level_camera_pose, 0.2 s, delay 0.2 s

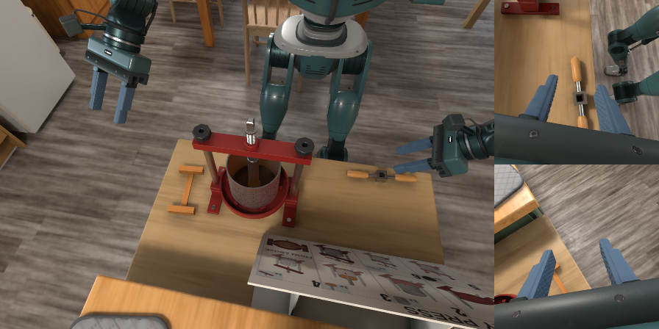R -286 403 363, -39 71 -59, -84 -1 54, 56. L 336 571 338, -64 74 20, 39 9 92, 47. Base. Camera 1472, -4 86 50, 100 4 0
R429601341461571441416499554056 L584643334436574520539509592047 B500500500

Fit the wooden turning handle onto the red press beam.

R429601341461571442416499554056 L592656336430571511516500599047
